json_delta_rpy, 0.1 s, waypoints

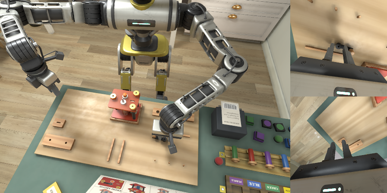R 401 -322 184, 1 0 -100, 50 87 0, 22. L 514 125 41, 0 0 -100, -8 -100 0, 28. Base. Camera 758 60 742, -53 -4 -84, -7 100 0

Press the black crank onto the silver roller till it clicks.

{"right": {"position": {"x": 0.9, "y": -0.5, "z": -0.2}, "rotation": {"roll": 0.2, "pitch": 0.3, "yaw": -0.7}}, "left": {"position": {"x": 0.0, "y": 0.0, "z": -8.0}, "grip": 0.07}, "base": {"forward": -0.1, "left": 0.0, "turn_left": 0.0}}
